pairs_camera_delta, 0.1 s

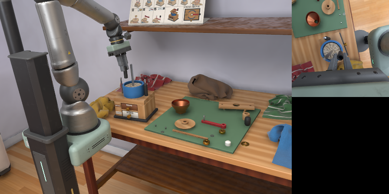R -103 -139 1330, 25 94 25, -64 35 -68, 17. Base. Camera 649, -8 -92 -39

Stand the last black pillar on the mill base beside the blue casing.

position x=-21 y=-16 z=+35 rotation rx=-0.7 ry=-7.8 rz=-3.3 grip=-17 | base forward=+0 left=+0 turn_left=+0.0
